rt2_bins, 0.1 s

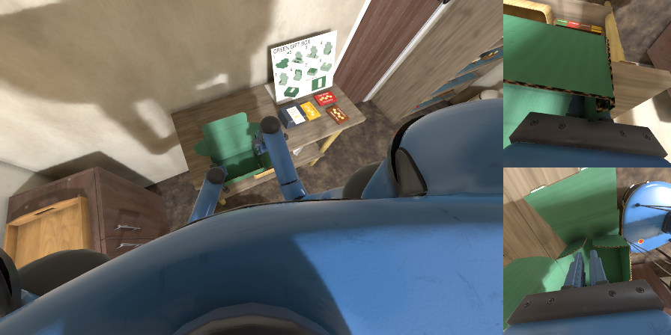R 456 -164 910, 13 9 -99, -99 -1 -13, 14. L 444 71 821, 49 5 -87, -12 99 -1, 15. Base. Head -16 67. Camera 80 -14 1636, 38 -11 -92, -28 -96 0

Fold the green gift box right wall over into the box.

0 130 115 132 142 128 100 226 128 128 132 128 128 128 223 128 128 128 128 128
